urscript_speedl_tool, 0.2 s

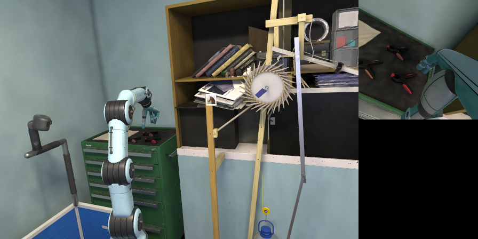R -240 398 1652, -16 98 7, 41 0 91, 108, tips 18 -7 148, 29 119 149, 7 119 149, -12 48 78, -26 46 71. Camera 1512, -2 23 97, 100 8 0

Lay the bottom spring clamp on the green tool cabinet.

speedl(in_tool([0.000, 0.000, 0.000, 0.00, 0.00, 0.00]), a=5)
rq_move(13)
set_thumb([0.000, 0.000, 0.000])
set_index([0.000, 0.000, 0.000])
set_middle([0.000, 0.000, 0.000])
set_ring([0.000, 0.000, 0.000])
set_little([0.000, 0.000, 0.000])
